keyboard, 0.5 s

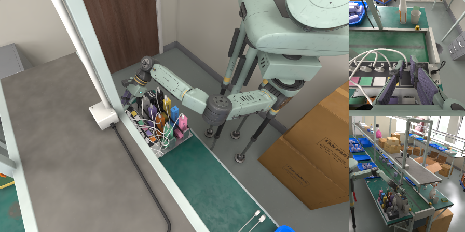R -248 712 558, -58 71 -41, -59 -2 81, 15. Base. Camera 928, 0 82 57, 100 0 0

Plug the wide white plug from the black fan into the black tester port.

> f9 s1 x7
